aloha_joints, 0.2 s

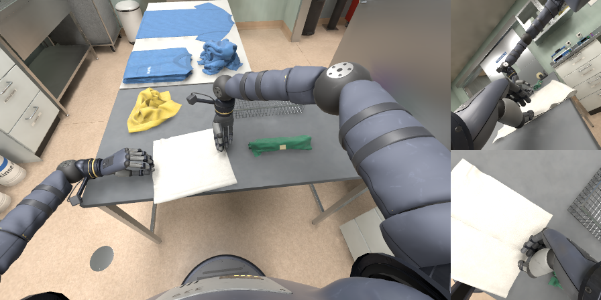R joints 88 8 -118 59 112 -67 42, 540 -30 878, -69 1 -72, 72 9 -69, 15, tips 15 32 124, 21 62 125, 4 62 125, -13 62 122, -27 64 109. L joints 19 47 -32 72 142 -75 -106, 468 220 877, 9 -75 -66, -8 65 -75, 15, tips 15 -31 124, 21 -62 125, 4 -62 125, -13 -62 121, -27 -63 110. Torso joints 740. Base. Head -6 54. Camera 123 -7 1441, 58 -6 -81, -10 -99 0
[0.336, 0.819, -0.563, 1.265, 2.485, -1.306, -1.847, 0.16, 0.015, -0.031, 0.124, 0.021, -0.062, 0.125, 0.004, -0.062, 0.125, -0.013, -0.062, 0.121, -0.027, -0.063, 0.110, 1.533, 0.140, -2.062, 1.030, 1.949, -1.172, 0.728, 0.16, 0.015, 0.032, 0.124, 0.021, 0.062, 0.125, 0.004, 0.062, 0.125, -0.013, 0.062, 0.122, -0.027, 0.064, 0.109, 0.740, 0.000, 0.000, 0.000, -0.102, 0.948]

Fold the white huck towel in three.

[0.341, 0.830, -0.559, 1.262, 2.481, -1.316, -1.841, 0.15, 0.015, -0.032, 0.124, 0.021, -0.062, 0.126, 0.004, -0.061, 0.125, -0.013, -0.062, 0.122, -0.027, -0.064, 0.110, 1.530, 0.132, -2.056, 1.004, 1.947, -1.176, 0.714, 0.15, 0.015, 0.032, 0.124, 0.021, 0.062, 0.125, 0.004, 0.062, 0.125, -0.013, 0.062, 0.123, -0.027, 0.064, 0.109, 0.740, 0.000, 0.000, 0.000, -0.105, 0.947]
